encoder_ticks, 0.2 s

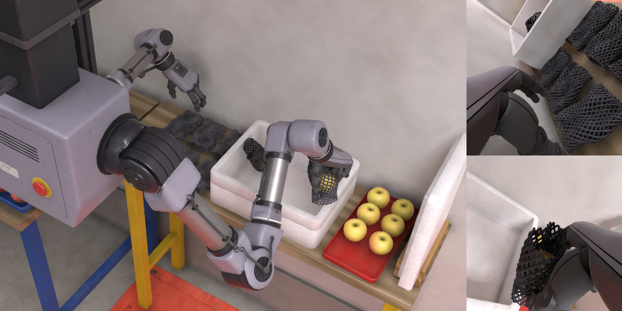R joints 9 31 120 16 -98 23, 471 -423 209, -9 -9 -99, 96 -27 -6, 56, tips 15 10 124, 24 82 126, 5 78 125, -12 43 56, -28 40 51. L joints 43 -4 60 33 -87 -89, 650 130 101, 26 0 -97, 0 100 0, 81, tips 15 1 125, 25 -95 125, 5 -95 126, -11 -40 65, -27 -37 59. Torso joints 518. Base. Camera -650 -794 1376, 63 36 -69, 53 -85 3
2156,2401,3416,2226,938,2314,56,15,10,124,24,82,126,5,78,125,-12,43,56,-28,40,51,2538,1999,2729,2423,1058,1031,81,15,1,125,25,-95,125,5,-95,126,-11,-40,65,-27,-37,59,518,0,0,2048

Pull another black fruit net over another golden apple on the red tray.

2214,2292,3438,2210,847,2184,41,16,22,123,23,74,125,5,73,124,-12,42,57,-28,40,52,2544,2002,2691,2431,1076,1001,82,15,1,125,25,-95,125,5,-95,126,-11,-40,65,-27,-37,59,518,0,0,2048
